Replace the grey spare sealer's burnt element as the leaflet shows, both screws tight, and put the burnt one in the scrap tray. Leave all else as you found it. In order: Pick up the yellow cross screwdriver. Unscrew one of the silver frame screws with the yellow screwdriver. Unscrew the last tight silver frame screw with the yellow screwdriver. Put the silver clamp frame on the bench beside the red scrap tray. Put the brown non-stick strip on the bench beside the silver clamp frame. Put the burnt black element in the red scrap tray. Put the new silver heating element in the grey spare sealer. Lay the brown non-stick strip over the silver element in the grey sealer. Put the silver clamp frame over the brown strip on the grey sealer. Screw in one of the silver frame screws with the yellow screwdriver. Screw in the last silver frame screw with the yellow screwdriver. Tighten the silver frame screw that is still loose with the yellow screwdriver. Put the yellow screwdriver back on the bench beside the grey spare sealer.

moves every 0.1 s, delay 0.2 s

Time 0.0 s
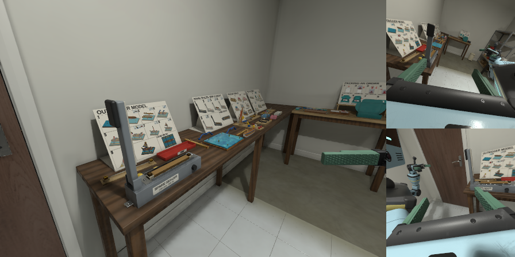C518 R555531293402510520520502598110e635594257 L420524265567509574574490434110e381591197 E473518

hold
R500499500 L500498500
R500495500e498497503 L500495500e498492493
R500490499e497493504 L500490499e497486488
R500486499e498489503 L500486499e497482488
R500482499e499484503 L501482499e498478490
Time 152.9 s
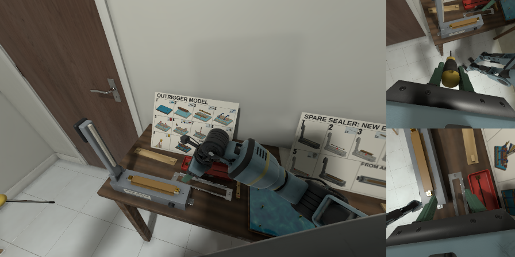C541 R502635338458590515534500594070e589604291 L394574285534588533570500428033e359544194 E490541

R512537502
R505530501
R501515500
hold
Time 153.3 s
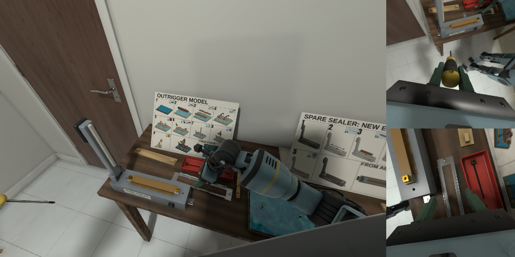C541 R509650339459590515534500594070e594607286 L394574285534588533570500428033e359544194 E490541

hold
hold
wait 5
R500508499500501501492
R500516499500501501488
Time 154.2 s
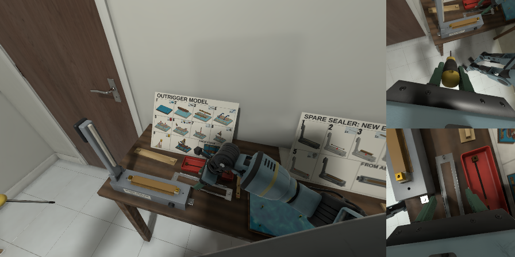C541 R509650339458590515534500594070e593607285 L394574285534588533570500428033e359544194 E490541

R500518499500500500500
R500515500
R500509500
hold
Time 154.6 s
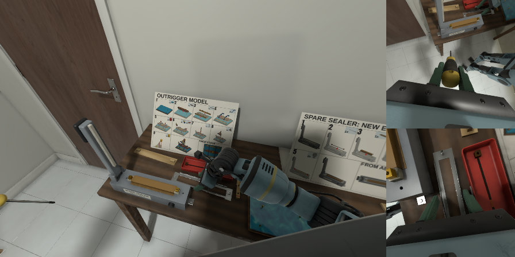C541 R509657339458590515534500594058e593609284 L394574285534588533570500428033e359544194 E490541

R500500500
R500500500500500500496
hold
R500500500500500500494
hold
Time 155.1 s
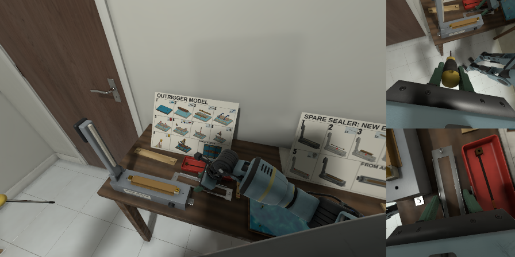C541 R509658339458590515534500594054e593609283 L394574285534588533570500428033e359544194 E490541

R500500500500500500490
hold
hold
hold
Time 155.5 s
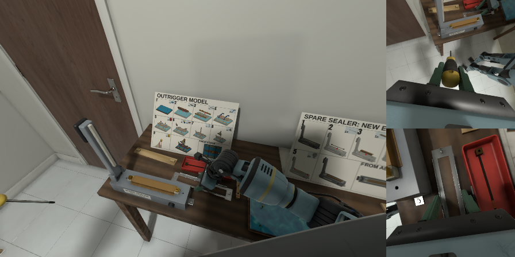C541 R509658339458590515534500594051e593609283 L394574285534588533570500428033e359544194 E490541

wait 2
R500478500
R500456500
R496445500
R489451497
R474463496500499500500
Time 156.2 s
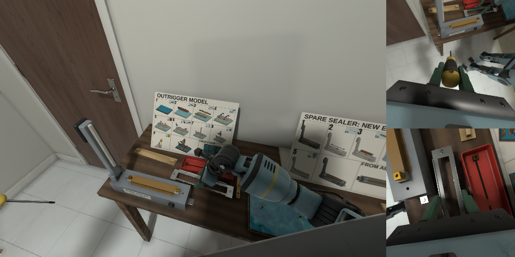C541 R509646339458590515534500594051e594605287 L394574285534588533570500428033e359544194 E490541

R459476494500498500500
R450487492500498500500
R448494492500498500500e454503509
R448499491500498500500
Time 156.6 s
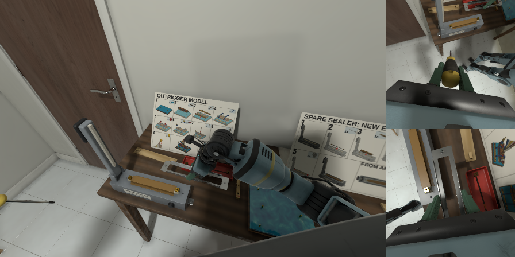C541 R495632337458590514533500594051e581603295 L394574285533588533570500428033e359544194 E490541

R449500491501498500500
R452503492501498501500
R456507492500498501500
R468512495
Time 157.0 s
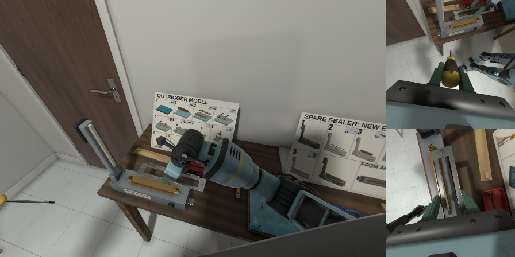C541 R473631334458590513530500595051e562603297 L395574285533588533570500428033e359544194 E490541

R481515497
R492511498
hold
hold
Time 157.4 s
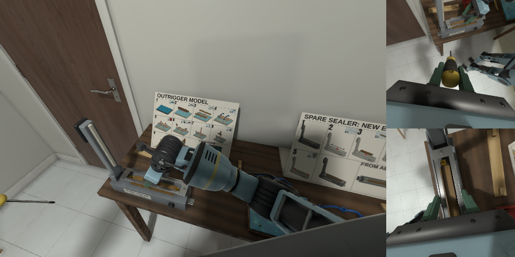C541 R460637331457590512528500596051e553603296 L395574285534588533570500428033e359544194 E490541

hold
hold
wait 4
R500503501500499500500
R500506501
